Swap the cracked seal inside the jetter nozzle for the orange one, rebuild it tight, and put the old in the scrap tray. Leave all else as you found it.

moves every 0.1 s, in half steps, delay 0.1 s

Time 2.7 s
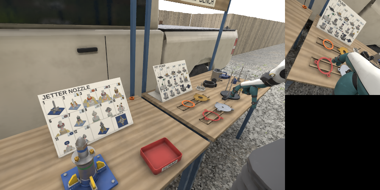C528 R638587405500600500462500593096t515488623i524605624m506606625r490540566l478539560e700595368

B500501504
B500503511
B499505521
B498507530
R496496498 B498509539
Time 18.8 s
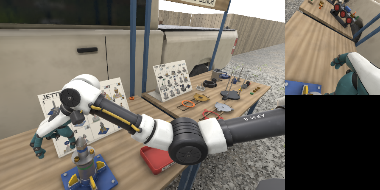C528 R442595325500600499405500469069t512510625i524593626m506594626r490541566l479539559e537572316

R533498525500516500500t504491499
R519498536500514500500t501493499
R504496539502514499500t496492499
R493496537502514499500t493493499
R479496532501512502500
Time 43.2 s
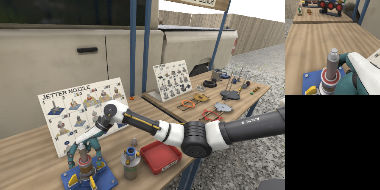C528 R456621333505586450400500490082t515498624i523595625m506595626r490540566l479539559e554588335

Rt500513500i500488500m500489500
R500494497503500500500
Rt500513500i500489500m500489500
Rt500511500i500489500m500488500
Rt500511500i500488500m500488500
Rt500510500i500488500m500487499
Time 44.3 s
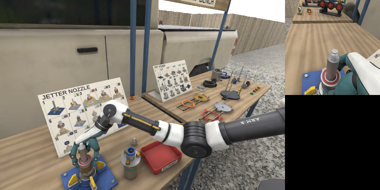C528 R456621333505587451400500490039t515518624i523571625m506572625r490540565l479539559e553588335

R502492499t501521496i499489498m500490498r500500497
R502478499r500500497l501501498
R502460499t501521496m500489497l500500498
R502436499t502521495r499500497l500500498
R500412500l500500498
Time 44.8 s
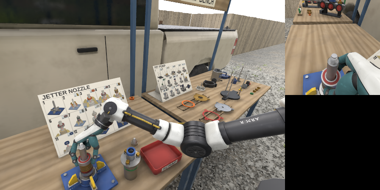C528 R456616333505587451400500490037t514519624i524571625m506571625r491540560l479540555e553588335

R500392500r500501497l500501498
R502384499
R503386500
R504392502r499501499l500501498
R511416509
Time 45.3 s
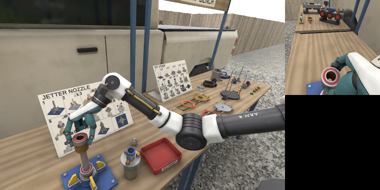C528 R456591333504587451400500491037t514519624i524571625m506571625r491541557l479541552e549582337

R525440517
R548466539t503521495r500501499
R570486558500498500500
R577516565
R573544563499496498500
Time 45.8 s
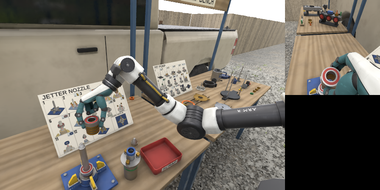C528 R467581343504587451401499490037t515519624i524571625m506571625r490542556l478542551e553580347

R558572549
R544588537
R535602524
R526604518
R518606511
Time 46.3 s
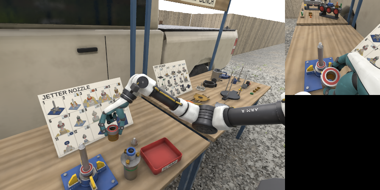C528 R479604354506587451401500488037t515519624i524571625m506571625r490542556l478542551e572587361

R513606508
R508600504
R507594502
R504574499
R503556498
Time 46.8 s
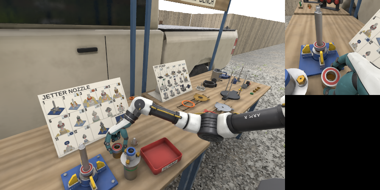C528 R482631356506587450401500488037t515519624i524571625m506571625r490542556l478542551e578593357

R502534499501500502500
R502520499t504521495r500501500
hold
hold
R503496498
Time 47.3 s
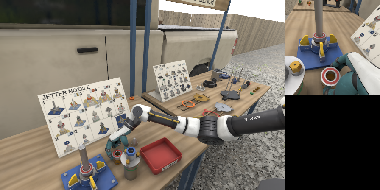C528 R481639356506587451401500488037t516519624i524571625m506571625r490543556l478542551e577595354

hold
Rt502516497i499492499m499492498
Rt500505499i500497499m500497499
Rt500499500i500501500m500501500
R502494499t500497500i500503500m500503500
R502490499t500495500i500505500m500505500
R500472510t500485500i500517500m500517500r500498503l500499504
R499454523t500488500i500514500m500514500r500497504l500499503
R498444531t499493500r500499505l501498506
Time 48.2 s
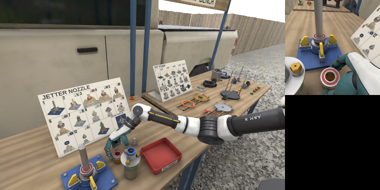C528 R481637357506587451401500488051t516513624i524578626m506578626r490543557l478541551e577595355

R498444531r500499503l500500503
R493448525500502500500l500500503
R486450515503504500500r500500502l500500502
R467446492506512501500r500500502
R451442474510518500500r500500502
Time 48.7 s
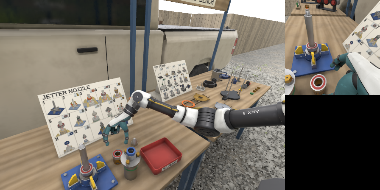C528 R479624365505587451401500490068t515505624i524588626m506588625r490540562l478540557e574589360

R454452467510518500500r500500502l500500501
R464464471508516501500r500500502
R468472469507514500500r500500502
R464472464507514500500
R464478457507514500500l501499501
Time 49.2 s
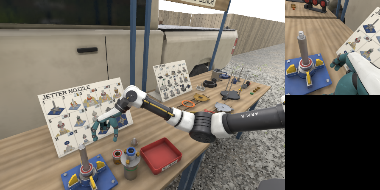C528 R468614358498590457400500505068t515505624i524588626m506588625r490540565l478540559e566590351

R469482458507512500500
R482488471504508499500
hold
hold
hold
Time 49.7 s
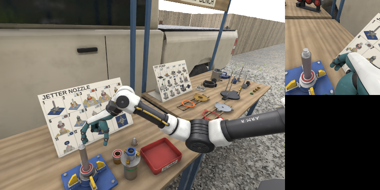C528 R461611350495592462401500513068t515505624i524588626m506588625r490540566l479539560e560591342

R503496498
hold
Rt500498500i499503500m500495499
Rt500493500i496509500m499478490
Rt500487499i494514499m499463472
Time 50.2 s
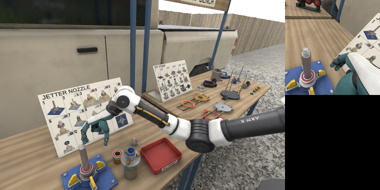C528 R461611351495592462401500513068t515505624i523589626m506585625r490540566l479539560e560591342

Rt500485499i493514498m500463459
Rt500489499i495509498m501478461
Rt500494499
hold
Rm500500496
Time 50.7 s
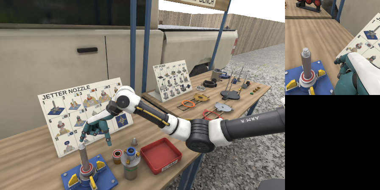C528 R461611351495592462401500513072t515488623i515606624m506544577r490540566l479539560e560591342

Rm500500498
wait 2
R490500475503502500500t500505502i499492502
R481506450503506500500t500512502i499482502
R477522425t500511501i500484501
R483540419t500512500i500489500
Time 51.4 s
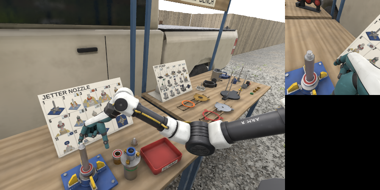C528 R459612346494593463401500515063t515492624i515597626m506544574r490540566l479539560e559592338

R491552437t500510500
R496552461t500502500i500496500
R501542484t500508501i501488500m500500498r500500498l500500498
R501532494t500503500i500498500m500499500r499500500l500501500
R500516497t501513500i501491500m500500498r500500498l500501499
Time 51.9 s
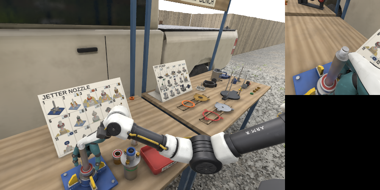C528 R456624333494593463401500516044t515505625i515583625m506544574r490540566l479539559e559597327

Rt500500499i500506500m500500501r500500501l500500501
hold
hold
Rt500506500i500493500
Rt500512500i500489500
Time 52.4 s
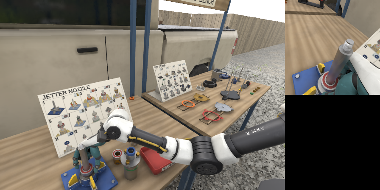C528 R456627333494593463401500516040t515509624i515585626m506544574r490540566l479539559e559597326

Rt500512500i500489500
Rt500511500i500487500
R502496499t501500500i500497500
Rt501507499i501491498m500500498r500500499l500500499
Rt501514497i502485496m500500497r500500497l501500497
